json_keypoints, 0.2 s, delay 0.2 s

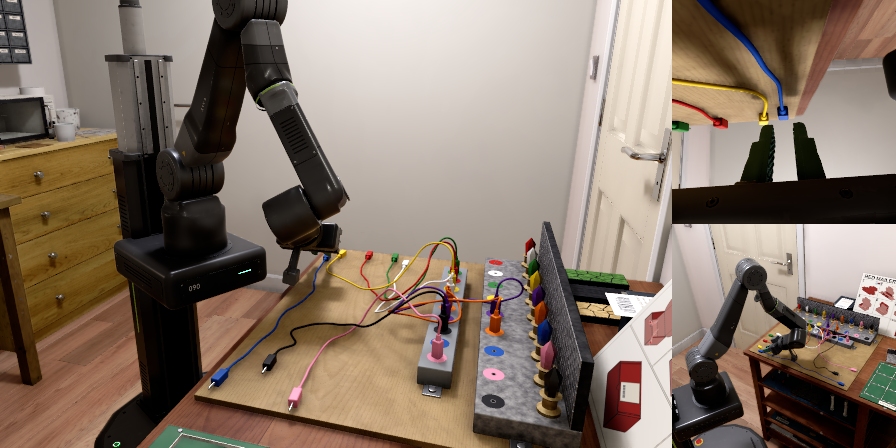R 389 102 47, -45 70 -56, -84 -54 0, 17. Camera 1119 -547 407, -69 66 -30, 69 73 0
{"arm": {"points": [443.0, 18.5, 114.2, 404.7, 112.3, 47.3, 374.0, 92.6, 47.2]}}

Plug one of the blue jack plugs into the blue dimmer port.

{"arm": {"points": [433.5, 32.9, 102.8, 395.9, 127.0, 35.9, 365.0, 107.5, 35.9]}}
